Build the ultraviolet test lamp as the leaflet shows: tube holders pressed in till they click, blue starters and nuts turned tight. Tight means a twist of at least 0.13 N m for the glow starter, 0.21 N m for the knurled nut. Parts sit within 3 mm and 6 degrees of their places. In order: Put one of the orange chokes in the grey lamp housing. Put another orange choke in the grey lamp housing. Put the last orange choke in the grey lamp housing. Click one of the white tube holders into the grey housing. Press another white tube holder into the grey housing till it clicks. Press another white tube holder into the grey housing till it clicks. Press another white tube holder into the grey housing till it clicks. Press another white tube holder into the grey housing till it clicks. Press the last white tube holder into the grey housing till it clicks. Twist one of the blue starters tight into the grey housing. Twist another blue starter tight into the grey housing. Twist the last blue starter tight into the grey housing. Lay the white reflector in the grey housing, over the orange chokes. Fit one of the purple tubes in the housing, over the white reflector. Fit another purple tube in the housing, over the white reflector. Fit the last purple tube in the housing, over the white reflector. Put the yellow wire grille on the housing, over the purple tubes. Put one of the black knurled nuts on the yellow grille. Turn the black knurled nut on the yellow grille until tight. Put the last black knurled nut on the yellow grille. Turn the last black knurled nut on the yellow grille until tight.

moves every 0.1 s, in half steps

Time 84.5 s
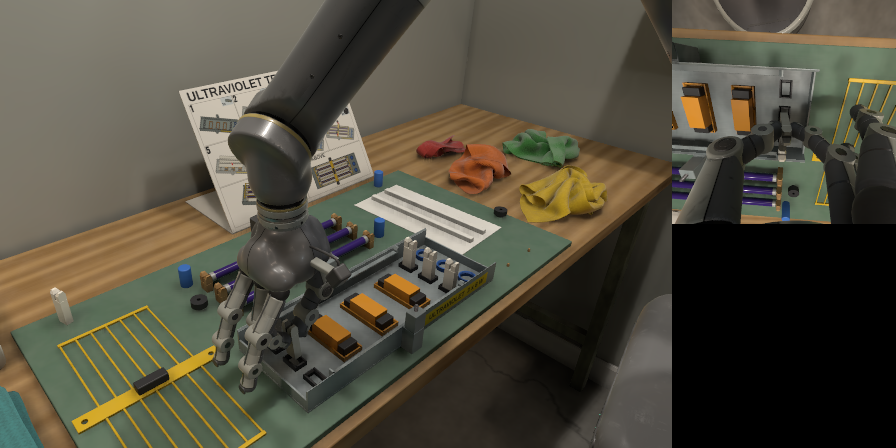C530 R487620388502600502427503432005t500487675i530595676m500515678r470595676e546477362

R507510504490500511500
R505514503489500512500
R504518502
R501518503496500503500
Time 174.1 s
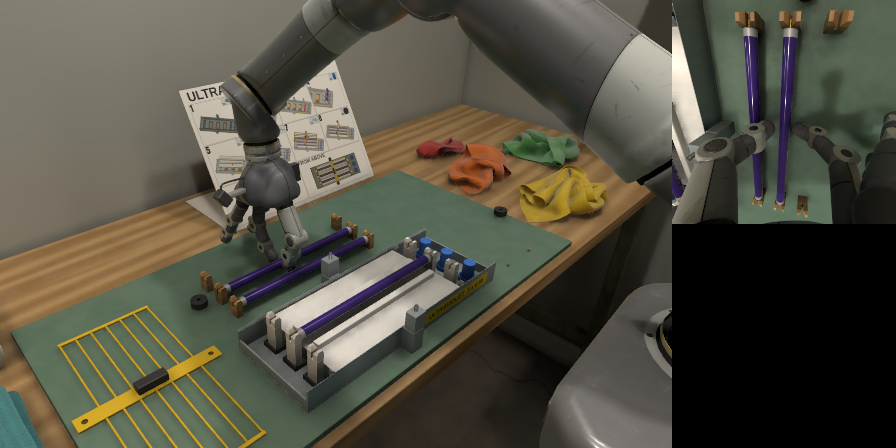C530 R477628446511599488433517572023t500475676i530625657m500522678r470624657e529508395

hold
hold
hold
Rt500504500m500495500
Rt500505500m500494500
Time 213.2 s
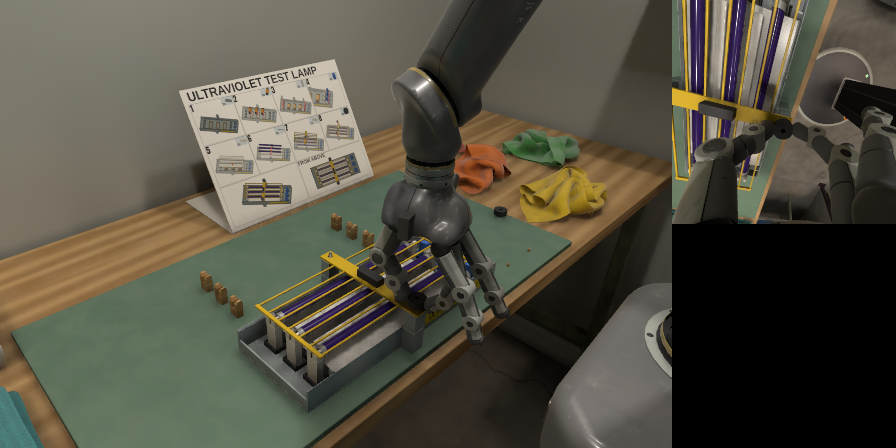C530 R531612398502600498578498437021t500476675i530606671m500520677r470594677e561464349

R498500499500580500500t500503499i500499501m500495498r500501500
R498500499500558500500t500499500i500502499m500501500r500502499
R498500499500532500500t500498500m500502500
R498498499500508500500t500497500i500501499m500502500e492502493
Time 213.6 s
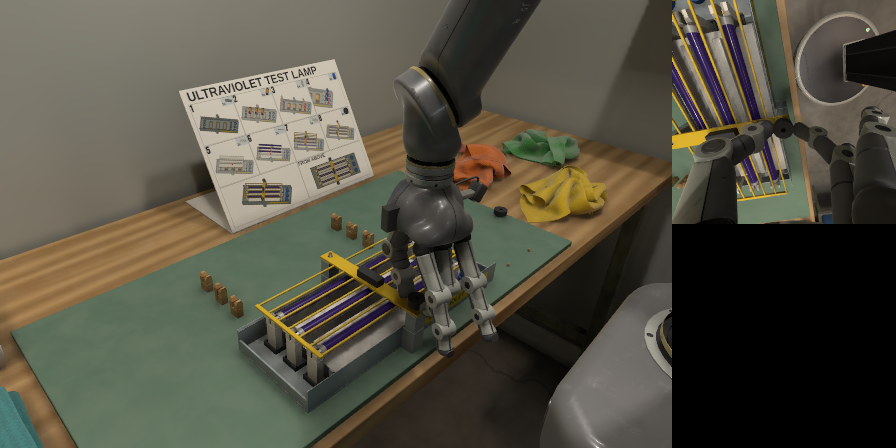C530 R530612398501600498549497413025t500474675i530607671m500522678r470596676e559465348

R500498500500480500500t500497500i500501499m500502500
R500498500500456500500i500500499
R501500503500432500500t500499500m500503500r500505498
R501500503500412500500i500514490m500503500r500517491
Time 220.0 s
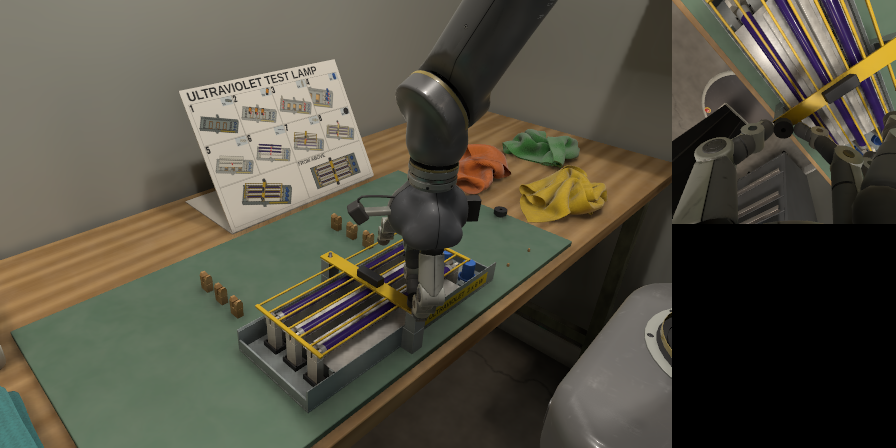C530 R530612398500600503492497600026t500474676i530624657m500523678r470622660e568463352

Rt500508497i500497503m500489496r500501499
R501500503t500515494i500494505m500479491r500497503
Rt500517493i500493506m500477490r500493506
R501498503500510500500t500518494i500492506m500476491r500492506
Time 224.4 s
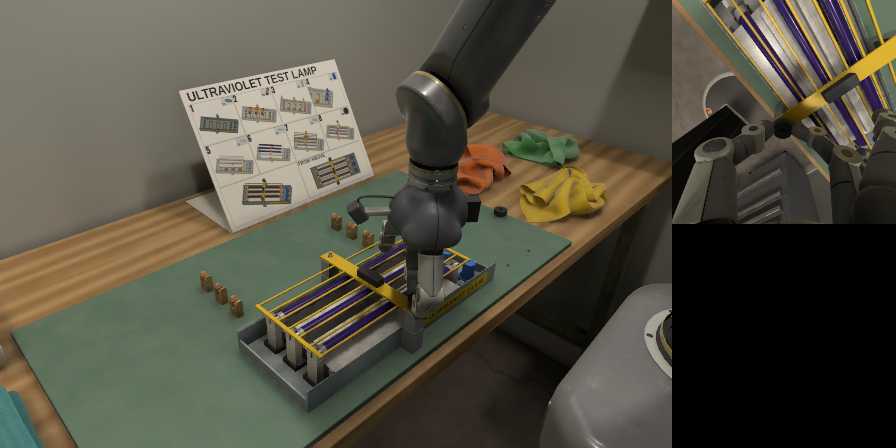C530 R530612398500600502498498600021t500476675i530615665m500519676r470613666e567463352

R500498500500556500500t500517494i500492505m500478491r500492505
R500498500500580500500i500492505m500478491r500492505
R500498500500594500500i500492505r500493504
R502498501500598500500i500492505r500493504
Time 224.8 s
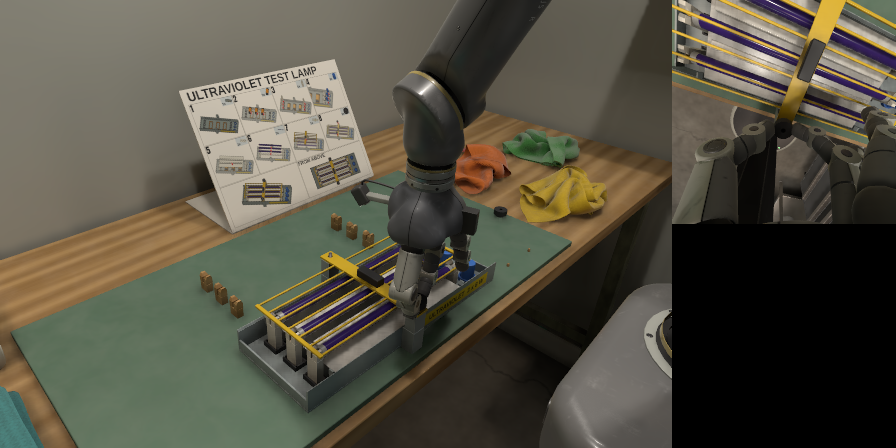C530 R530612398501600502558498582020t500476675i530605671m500520676r470604672e565463351

R502498501500598500500t500515495i500492505m500479492r500494503
R500498500500600500500i500492504m500480492r500495502
R500498500500600500500t500514495r500496502
R500498500500598500500m500482493r500496502e479504486
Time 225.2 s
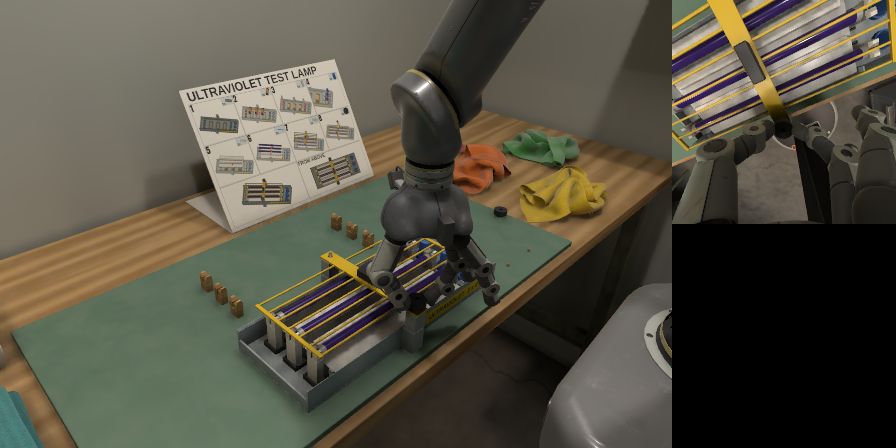C530 R530612398502600500598498518020t500476675i530596676m500520677r470598675e563464349

R500498500500598500500t500513495i500498501
R500498500500598500500t500512496m500483494
R500498500500598500500m500484494r500498500
R500500500500598500500
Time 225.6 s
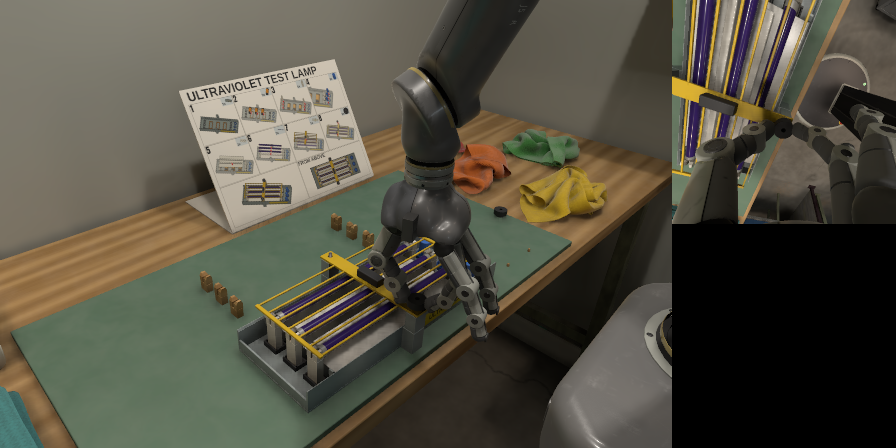C530 R530612398502600498583498445021t500476675i530595676m500520677r470594676e558465346

R500500500500590500500t500506498m500491497r500501500
R500498500500570500500t500501500m500499500
R500498500500544500500t500498500m500501500
R500498500500520500500t500497500m500502500
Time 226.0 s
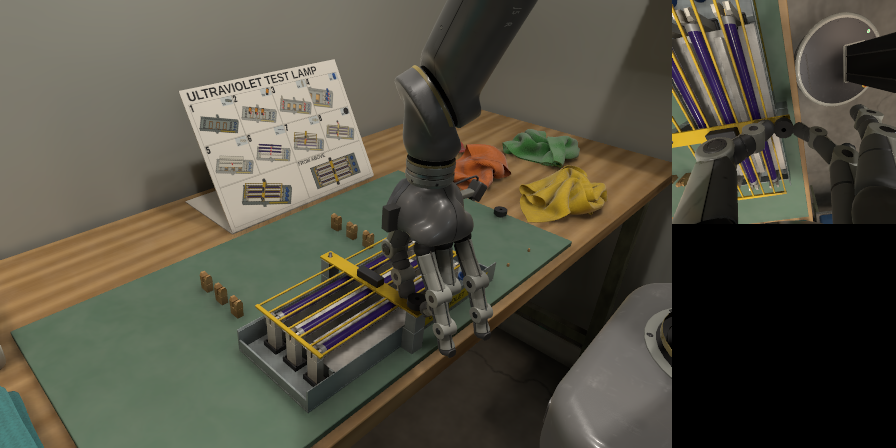C530 R530612398501600498549498413024t500475676i530595676m500522678r470596676e555466344

R500498500500494500500t500496500m500503500
R500500500500468500500
R502500501500444500500i500504498m500502500r500503498
R500498500500420500500i500516491m500502500r500515491
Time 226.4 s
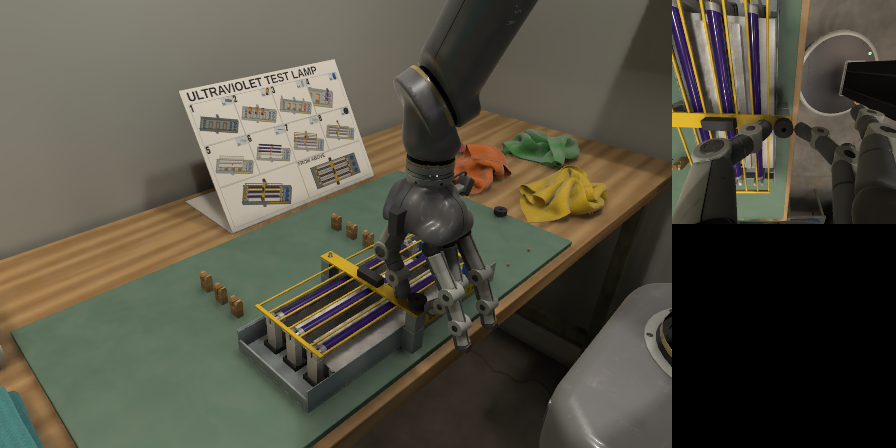C530 R530612398502600498574497433030t500471676i530597675m500525678r470598675e557465345

R500498500500406500500t500499500i500517491m500502500r500517490
R500500500500402500500i500516490m500502500r500516490
R502500501500400500500i500515489r500515489
R501500503500402500500i500512491r500511491
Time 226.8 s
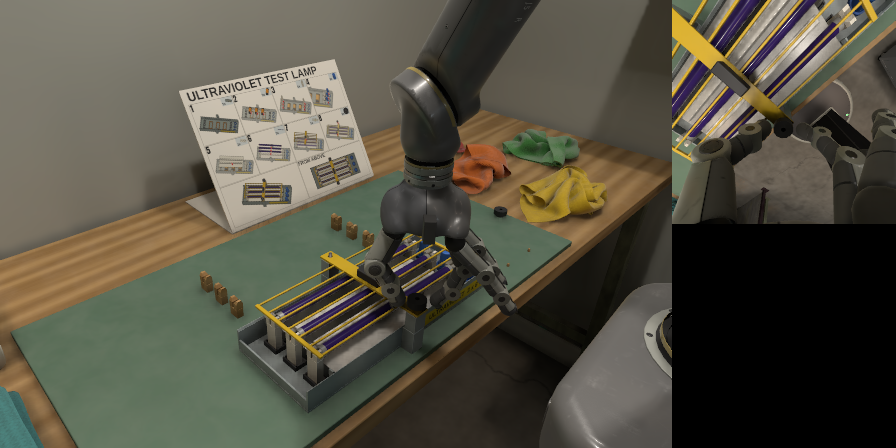C530 R530612398503600500600497503033t500471676i530619662m500527678r470619662e560464348

R499500502500402500500i500508493r500508493
R500500500500402500500i500503497
R500500500500402500500i500503497
R500500500500402500500i500503497
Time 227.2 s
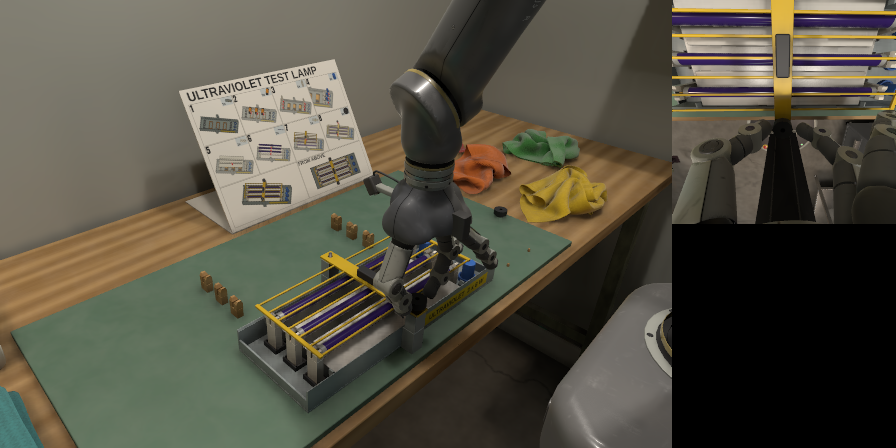C530 R530612398502600502570497572033t500471676i530621660m500527678r470624657e563464350

R500500500500402500500r500501500
R500500500499402502500i500503497
R500500500499410502500t500505500m500496500
R500500500500430500500
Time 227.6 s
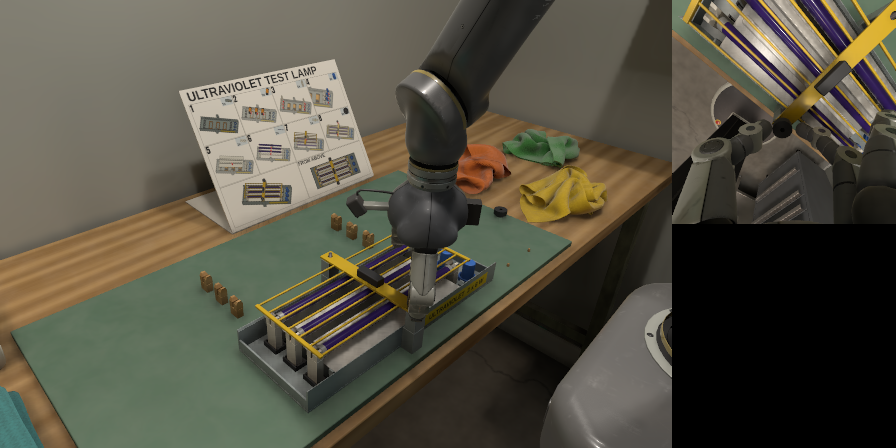C530 R530612398500600503506497600030t500473676i530620661m500525678r470625657e567463351

R500500500500456500500t500505500m500496500
R500500500500480500500t500502500
Rt500508497i500503498m500489496r500497502
Rt500515494i500499501m500478491r500493506
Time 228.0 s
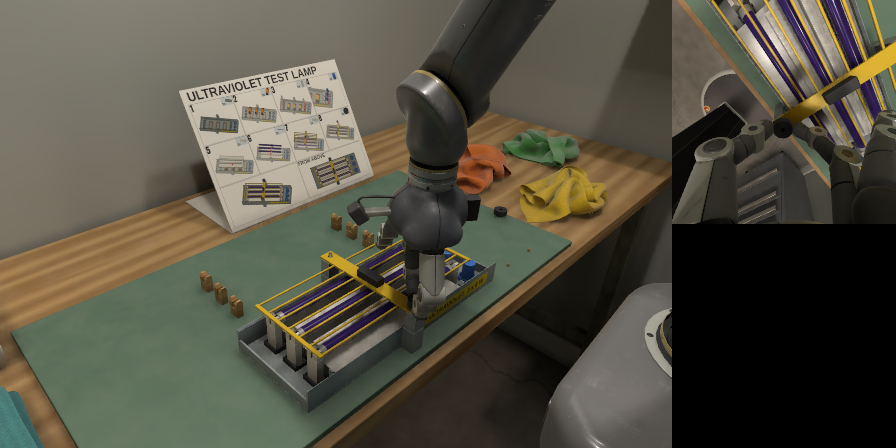C530 R530612398500600503491497600024t500474676i530620661m500521677r470624658e567463352

Rt500516494i500494504r500493506
R499500502500512500500t500512496i500491507m500486495r500492506
R499498502500532500500t500507498i500492506m500493498r500492506
R500498500500556500500t500509497i500492505m500490497r500492506
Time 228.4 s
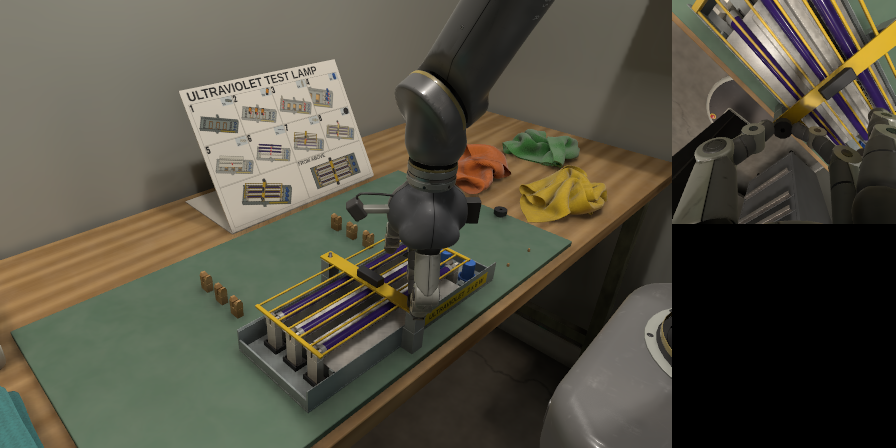C530 R530612398500600502503498600021t500475675i530613667m500520677r470614665e567463352

R502500501500580500500t500511497i500492505m500488496r500492505
R502500501500594500500t500512496i500493504m500485495r500492505
R500500500500598500500t500513496i500492504m500483494r500492505
R500500500500598500500t500514495m500482493r500492505
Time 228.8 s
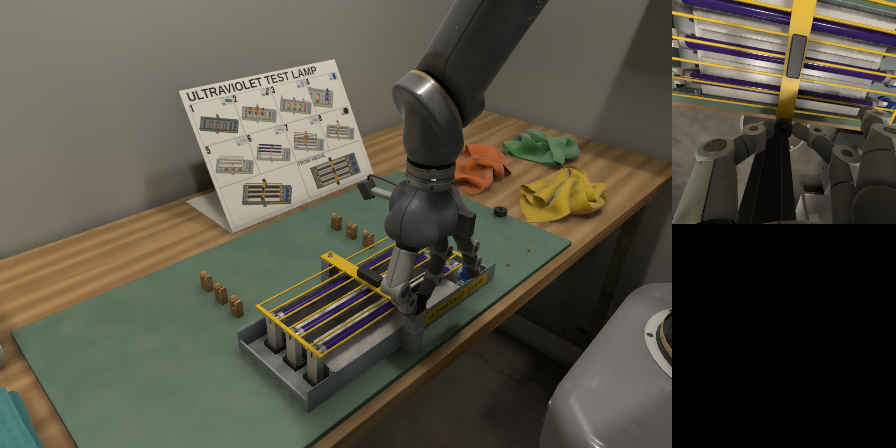C530 R530612398501600502565498576021t500476675i530603672m500520677r470605672e564463350

R500500500500598500500t500515495i500494503m500481493r500494503
R500500500500598500500t500514496i500494503m500483494r500497501
R500500500500598500500
R500500500500598500500t500512496m500484494r500497501
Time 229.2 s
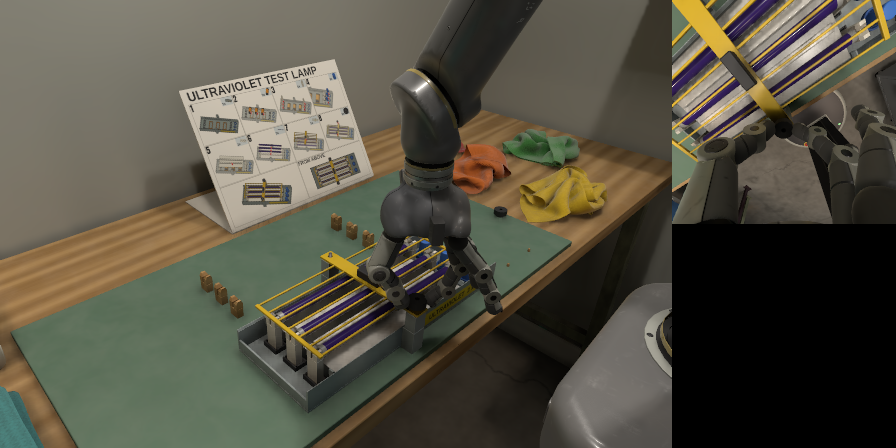C530 R530612398502600500600498500021t500477676i530596676m500520677r470599674e561464348

R500500500500598500500t500510496m500486495r500496502
R500500500498598499500t500509497m500487496r500496502
R500500500498600499500t500508497i500499500m500489496
R500500500501590498500t500505498m500493498r500499500
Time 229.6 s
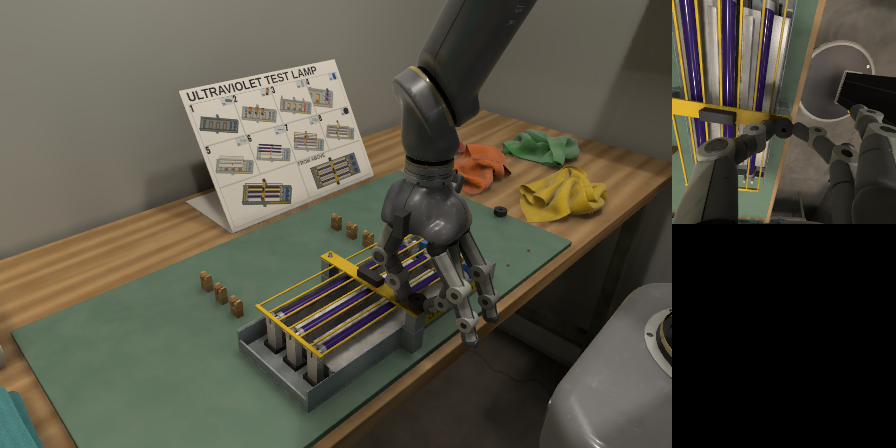C530 R530612398502600497572497431021t500476676i530594676m500521677r470595676e557465346

R500500500501568498500t500501500i500501500m500499500r500501499
R500500500500544500500t500499500i500501500m500501500r500502499
R500500500500520500500t500497500m500502500
R501500498500494500500t500496500m500503500
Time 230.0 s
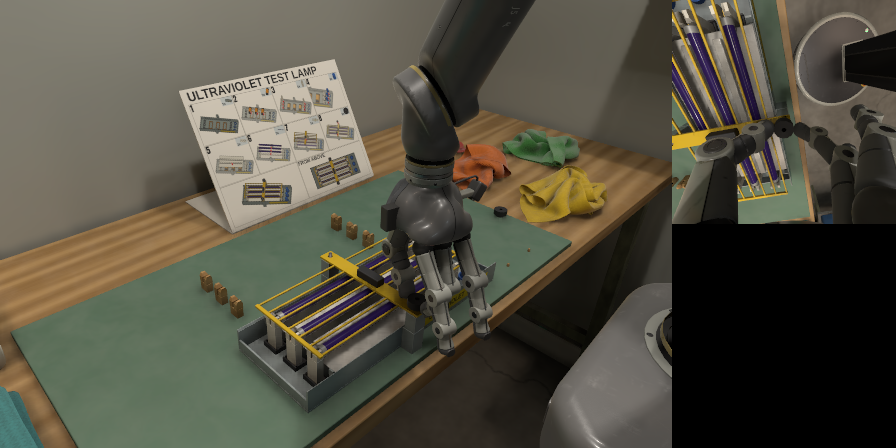C530 R530612398502600497550497414026t500474676i530596676m500523678r470597675e555466344

R500498500500468500500t500496500m500503500
R500498500500444500500i500507497r500507497
R502500501500422500500t500498500i500517490m500502500r500516491
R500500500499406502500i500517490m500502500r500516490
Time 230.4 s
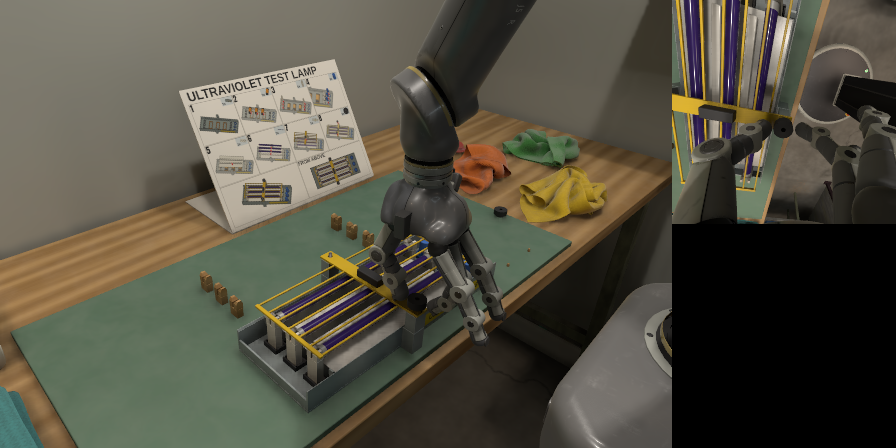C530 R530612398503600498585497448032t500471676i530606671m500526678r470607670e558465346

R500500500499402502500i500515490r500515489
R500500500500402500500i500514490r500513490
R499498502500402500500i500510492r500510493
R499498502500402500500i500507494r500506495
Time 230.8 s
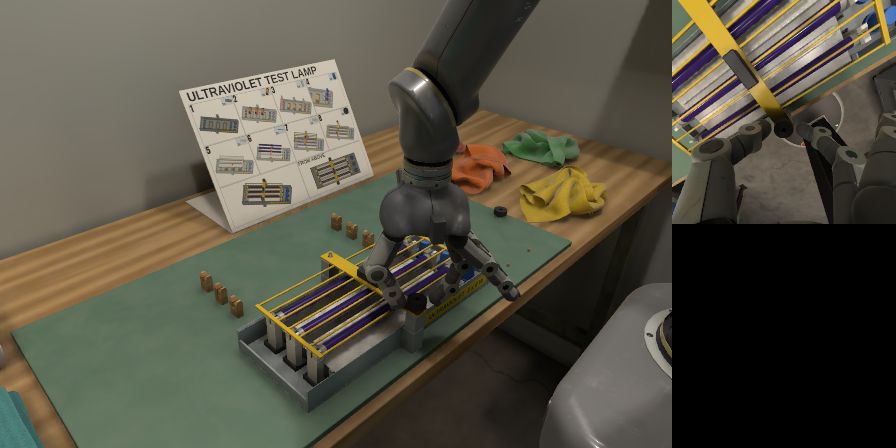C530 R530612398503600500599497513033t500471676i530621660m500527678r470622659e561464349

R500500500499402502500r500503498
R500500500499402502500
R500500500500402500500r500501499
R500500500500402500500
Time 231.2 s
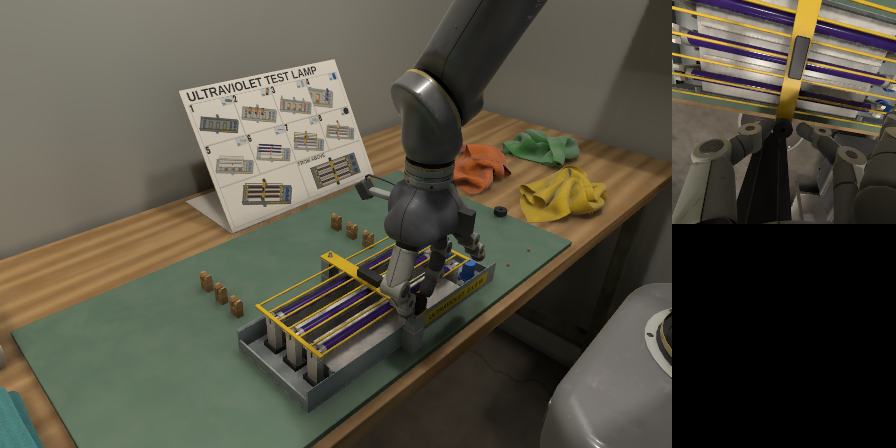C530 R530612398502600502555497584033t500471676i530624657m500527678r470624657e564463350

R500500500500404500500
R502500501500412500500t500505500m500496500
R500502500500430500500
R500502500500456500500t500505500m500496500
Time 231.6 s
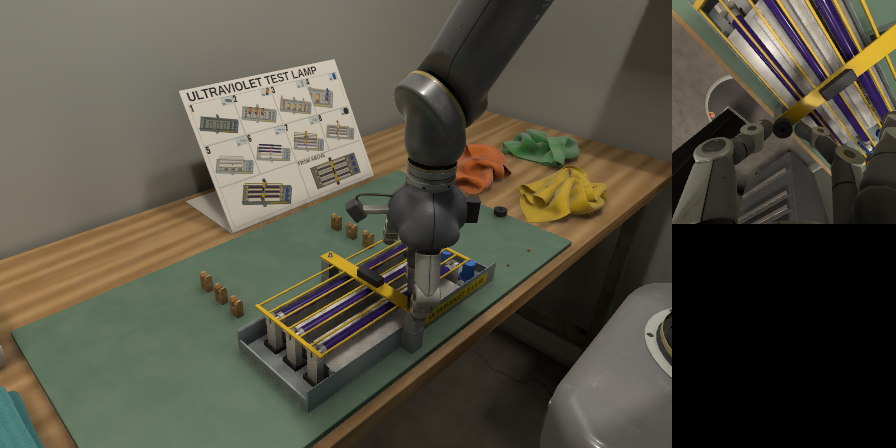C530 R530612398500600503497497600027t500474676i530624657m500524678r470625657e567463352

R500500500500482500500t500502499
R499500502499496502500t500509497i500496503m500489496r500496504
R501500503t500515494i500493506m500479491r500493506
Rt500517494i500492506m500478491r500493506
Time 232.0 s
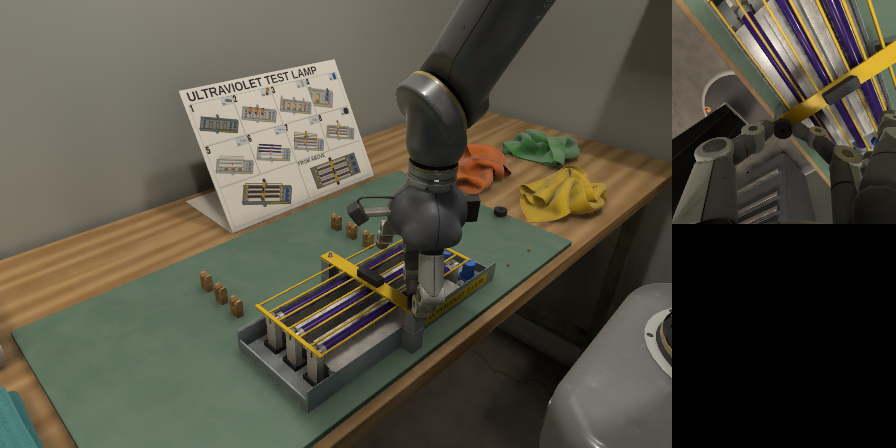C530 R530613398499600502492498600022t500475676i530620661m500521677r470620661e567463352

Rt500518493i500492506m500477491r500492506
R501498503500512500500t500519493i500492506m500476490r500492506
R501498503501532498500i500492505r500492506
R502498501501556498500i500492505m500477491r500492505
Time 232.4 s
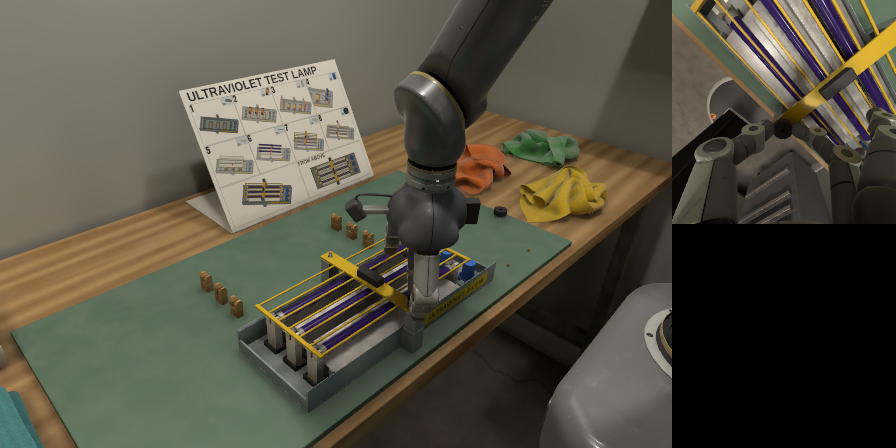C530 R530613398501600502509498600022t500475675i530609668m500520677r470611668e566463352

R502498501500582500500t500518494i500492505m500478491r500492505
R502498501500596500500t500517494i500492505r500492505
R502498501500600500500t500516494i500492505m500479491r500492504
R502498501500600500500i500492504m500480492
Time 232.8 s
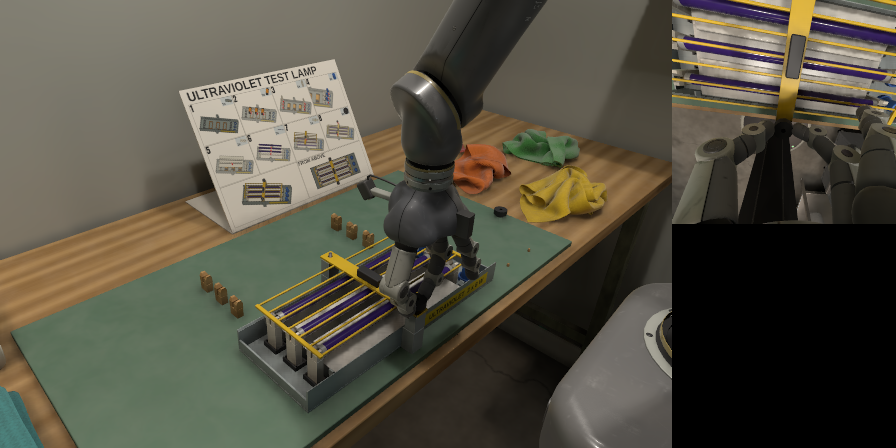C530 R530612398502600501573498568022t500476676i530600674m500521677r470601674e564464351

R502498501500598500500t500515495r500496502
R501498498501600498500m500481493r500495502
R501498498501600498500i500498501
R501498498500598500500t500514495
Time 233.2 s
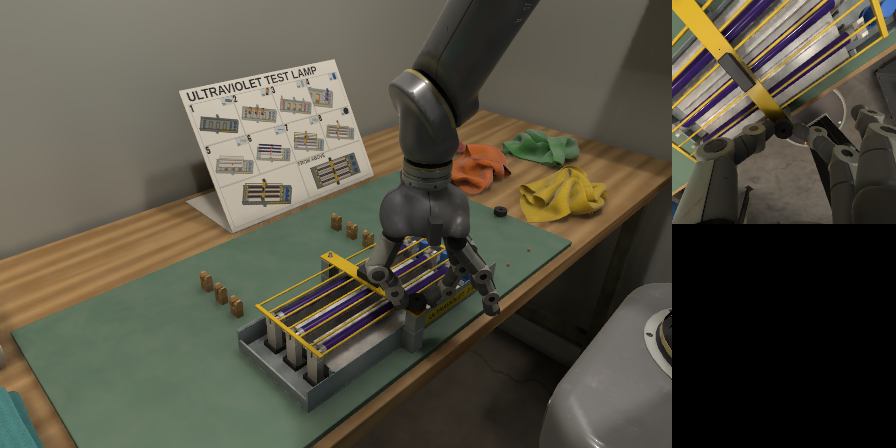C530 R530612398503600500600497498022t500476676i530596676m500521677r470595676e561464349

R501498498500598500500m500482493e483504483
R501498498500600500500t500513495
R501498498502598501500m500483494
R500498500500588500500t500507498m500490497
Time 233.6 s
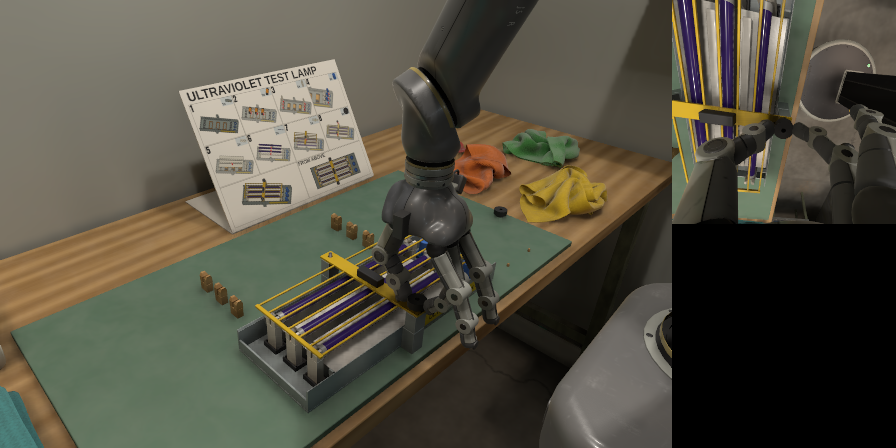C530 R531612398502600498571498430022t500476676i530595676m500521677r470595676e557465345

R498498499500570500500t500501500m500499500
R498498499501546498500t500499500m500501500e485504484
R498498499500520500500t500497500m500502500
R500500500500492500500t500496500m500503500e494502494
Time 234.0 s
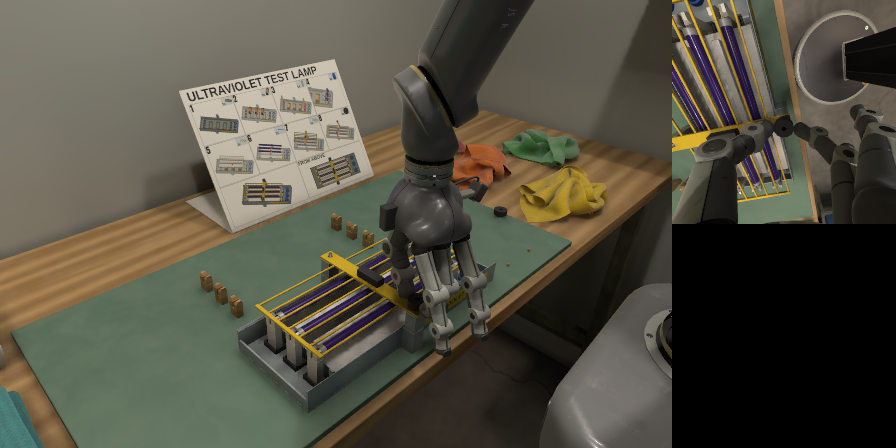C530 R530612398501600497548497412027t500473676i530595676m500524678r470595676e554466343

R502498501500468500500
R500498500500444500500i500502499r500502499
R500500500500420500500i500515492m500502500r500515492
R502500501500404500500i500520488r500517491
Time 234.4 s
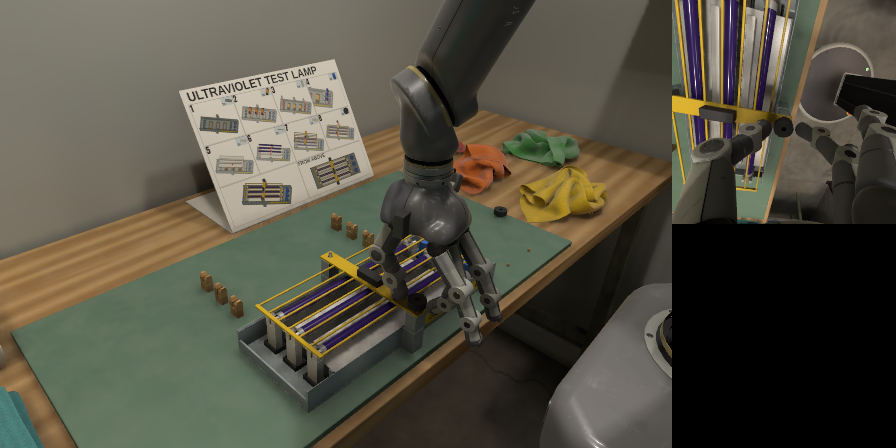C530 R530612398503600498585497447032t500471676i530603672m500526678r470603672e556466344

R502500501500400500500i500520487r500516490
R500500500500402500500i500515489m500501500r500515489
R499500502500402500500i500510492r500513490
R499498502499400502500i500506495
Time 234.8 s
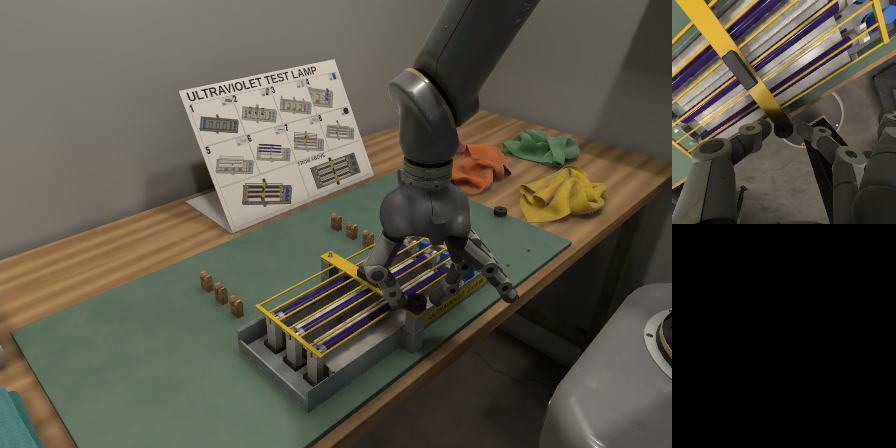C530 R530612398503600501598497521033t500471676i530622659m500527678r470621660e560464347

R500498500499400502500i500504497r500505496
R500500500500402500500
R500500500500402500500
R500500500500402500500
